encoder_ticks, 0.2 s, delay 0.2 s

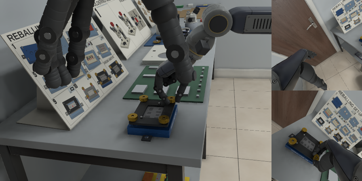R joints -6 -13 -4 107 -6 -58 9, 404 -152 49, 0 0 -100, 100 3 0, 12, tips 12 32 123, 24 57 124, 4 61 125, -10 43 56, -22 41 51. L joints -36 76 81 135 -47 -107 -85, 362 290 302, 0 0 -100, -100 0 0, 96, tips 15 12 123, 21 -106 124, 4 -106 125, -13 -107 122, -28 -104 102. Torso joints 640. Base. Camera 272 521 390, 30 -86 -41, -95 -29 -9
1980,1904,2006,3267,1978,1392,2153,12,12,32,123,24,57,124,4,61,125,-10,43,56,-22,41,51,1633,2907,2966,3584,1509,828,1080,96,15,12,123,21,-106,124,4,-106,125,-13,-107,122,-28,-104,102,640,0,0,2048

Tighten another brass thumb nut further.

1982,1910,1978,3262,1910,1375,2256,0,24,70,103,20,40,116,5,37,112,-11,43,56,-22,41,50,1632,2907,2966,3584,1509,828,1081,96,15,12,123,21,-106,124,4,-106,125,-13,-107,122,-28,-104,102,640,0,0,2048
